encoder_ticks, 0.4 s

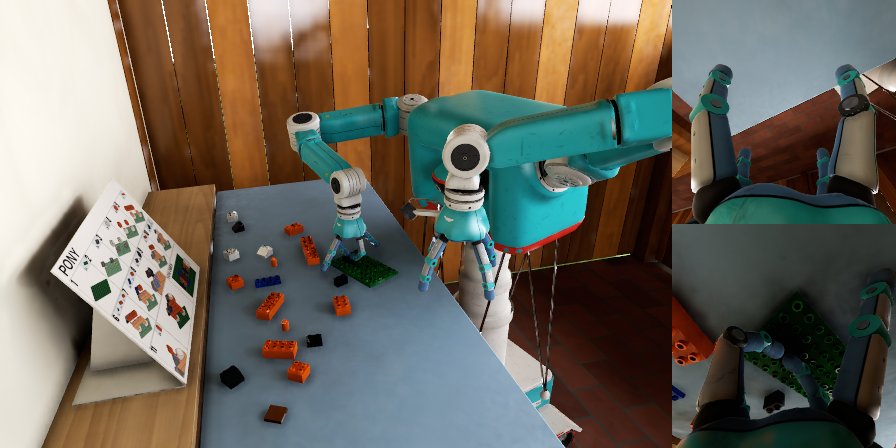R joints 83 43 -84 118 79 -79 -9, 369 -112 11, 1 0 -100, -21 98 -1, 4, tips 0 -10 107, 94 0 111, 0 8 106, -91 0 113. L joints 134 87 -122 118 -65 76 -46, 398 341 210, 0 0 -100, 0 -100 0, 126, tips 0 73 123, 73 0 123, 0 -73 123, -73 0 123. Torso joints 303. Base. Camera 886 891 651, -39 -81 -43, -89 45 -5
2994,2541,1090,3395,2946,1153,1946,4,0,-10,107,94,0,111,0,8,106,-91,0,113,3578,3038,657,3393,1313,2913,1530,126,0,73,123,73,0,123,0,-73,123,-73,0,123,303,0,0,2048

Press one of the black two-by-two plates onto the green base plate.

3007,2548,1103,3403,2970,1141,1947,12,0,-13,111,96,0,108,0,13,111,-96,0,108,3579,3038,657,3392,1314,2914,1530,126,0,73,123,73,0,123,0,-73,123,-73,0,123,303,0,0,2048
